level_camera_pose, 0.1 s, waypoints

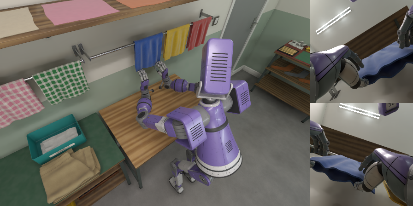R 23 714 1026, -73 -56 39, 36 -80 -49, 34, tips 15 22 124, 21 71 126, 4 72 125, -12 72 122. L -89 714 936, -42 -60 67, -32 80 51, 34, tips 15 -22 124, 21 -72 125, 4 -71 125, -13 -72 122. Base. Camera 1052, 2 75 66, 100 -2 0
R506678507427444539536420451034t500500500i500500500m500500500r500500500 L478678484458440567468580551034t500500500i500500500m500500500r500500500 B500500500

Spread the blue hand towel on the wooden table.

R505678507427444539535420451033 L477678484457440568468580551034
